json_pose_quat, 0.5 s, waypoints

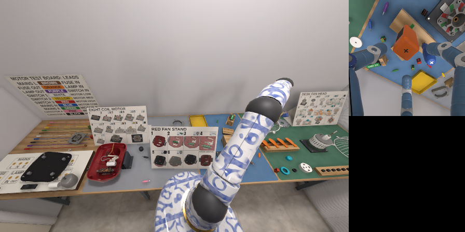R 365 -502 1068, 0 1 -100, 7 100 1, 68, tips 0 -42 146, 37 21 146, -36 21 147. Base. Head -15 45. Camera 19 130 1612, 68 -18 -71, -26 -97 0
{"arm": {"position": [0.365, -0.502, 1.068], "rotation": [0.000, -0.033, -0.999, -0.003], "gripper": 0.068, "thumb": [0.000, -0.042, 0.146], "index": [0.037, 0.021, 0.146], "middle": [-0.036, 0.021, 0.147]}, "base": [0.000, 0.000, 0.000], "head": [-0.263, 0.787]}

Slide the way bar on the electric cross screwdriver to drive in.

{"arm": {"position": [0.356, -0.506, 1.069], "rotation": [-0.020, -0.411, -0.911, -0.040], "gripper": 0.069, "index": [0.037, 0.022, 0.147], "middle": [-0.037, 0.021, 0.147]}, "head": [-0.260, 0.786]}
